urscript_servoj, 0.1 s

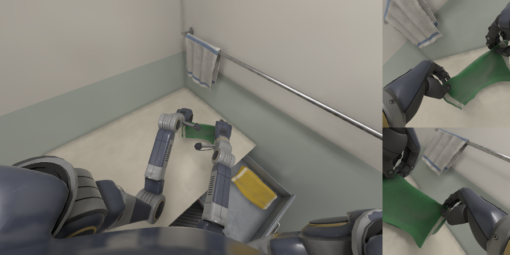R joints -107 39 112 103 -13 -16 -25, 515 -71 961, 57 -1 -82, 82 -2 57, 3, tips 20 45 121, 21 64 127, 4 62 126, -13 55 122, -28 56 109. L joints -39 15 30 102 -4 -66 -2, 533 90 964, 20 -6 -98, -97 16 -21, 6, tips 14 -41 122, 22 -61 126, 4 -62 127, -13 -55 122, -27 -56 110. Torso joints 675. Base. Head 9 54. Camera 105 11 1526, 58 9 -81, 15 -99 0
servoj([-1.8645, 0.6871, 1.9494, 1.7914, -0.2233, -0.2754, -0.4302]) # right
rq_move(246) # right
set_thumb([0.020, 0.045, 0.121]) # right
set_index([0.021, 0.064, 0.127]) # right
set_middle([0.004, 0.062, 0.126]) # right
set_ring([-0.013, 0.055, 0.122]) # right
set_little([-0.028, 0.056, 0.109]) # right
servoj([-0.6893, 0.2570, 0.5269, 1.7784, -0.0747, -1.1454, -0.0418]) # left
rq_move(240) # left
set_thumb([0.014, -0.041, 0.122]) # left
set_index([0.022, -0.061, 0.126]) # left
set_middle([0.004, -0.062, 0.127]) # left
set_ring([-0.013, -0.055, 0.122]) # left
set_little([-0.027, -0.056, 0.110]) # left
set_torso([0.675])
set_base([0.000, 0.000, 0.0000])
set_head([0.1493, 0.9485])

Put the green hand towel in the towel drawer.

servoj([-1.8674, 0.6358, 1.9799, 1.7737, 0.0978, -0.2337, -0.6999]) # right
rq_move(255) # right
set_thumb([0.019, 0.064, 0.111]) # right
set_index([0.020, 0.043, 0.119]) # right
set_middle([0.005, 0.052, 0.121]) # right
set_ring([-0.013, 0.054, 0.121]) # right
servoj([-0.7591, 0.2477, 0.5072, 1.7751, -0.2339, -1.1218, 0.1427]) # left
rq_move(255) # left
set_thumb([0.019, -0.064, 0.112]) # left
set_index([0.020, -0.044, 0.119]) # left
set_middle([0.004, -0.051, 0.122]) # left
set_ring([-0.013, -0.053, 0.121]) # left
set_base([0.000, 0.000, -0.0001])
